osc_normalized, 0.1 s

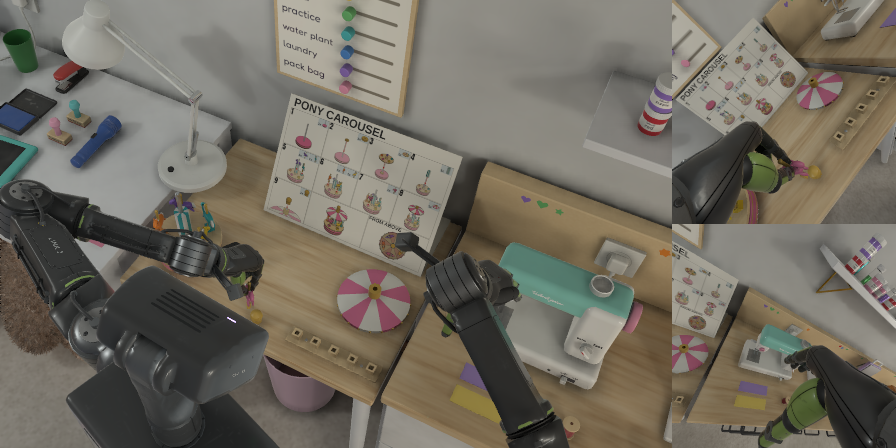R 484 -129 361, 0 0 -100, 100 0 0, 96, tips 15 -12 123, 21 106 124, 4 106 125, -13 107 122, -28 104 102. L 352 291 88, 0 -1 -100, -100 0 0, 0, tips 15 -39 125, 16 -55 126, 6 -43 67, -10 -41 60, -21 -41 54. Base. Camera -112 -392 1329, 45 43 -78, 72 -70 3

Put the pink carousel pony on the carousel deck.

[0.000, 0.000, 0.000, 0.000, 0.000, 0.000, -1.00, 0.000, 0.000, 0.000, 0.000, 0.000, 0.000, 0.000, 0.000, 0.000, 0.000, 0.000, 0.000, 0.000, 0.000, 0.000, -0.066, 0.166, 0.014, -0.003, 0.002, 0.146, 1.00, 0.000, 0.000, 0.000, 0.000, 0.000, 0.000, 0.000, 0.000, 0.000, 0.000, 0.000, 0.000, 0.000, 0.000, 0.000, 0.000, 0.000, 0.000]
